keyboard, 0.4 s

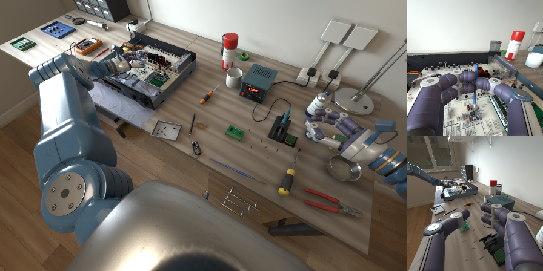R 295 367 268, -56 17 81, 82 0 57, 19, tips 0 -18 145, 12 17 147, -12 18 147. L -295 499 741, 71 19 67, 69 0 -73, 0, tips 0 9 130, 12 -7 130, -12 -6 131. Camera 607, -1 86 52, 100 1 0

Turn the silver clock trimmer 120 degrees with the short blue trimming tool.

L> f3 e1
